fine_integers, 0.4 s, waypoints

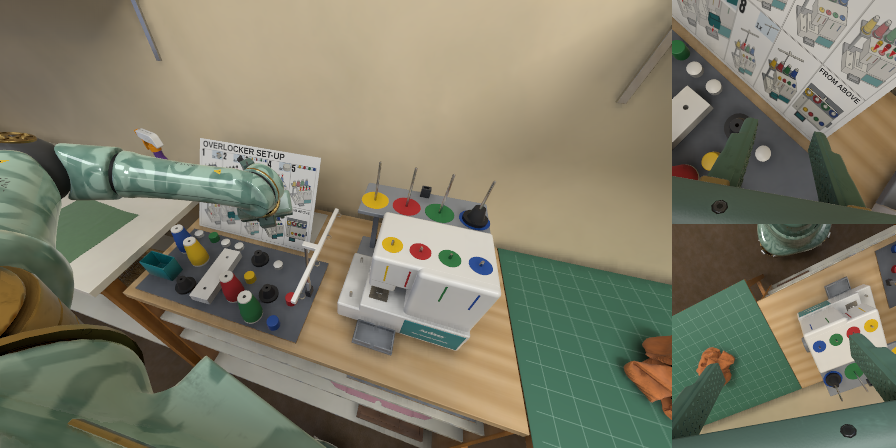R 323 -129 644, 0 0 -100, 0 100 0, 110. L 456 420 208, 42 40 -81, 68 -73 0, 46. Base. Head 30 45. Camera 127 41 646, 62 35 -70, 50 -87 0
32323,-12899,64376,-25,31384,5,11000,45586,42008,20808,-25964,-10205,-8342,4599,0,0,0,5187,7786

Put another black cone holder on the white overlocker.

32316,-12896,64378,-24,31380,-5,11000,43219,48547,9977,-24331,-12762,-7646,4599,2,-5,0,5182,7785
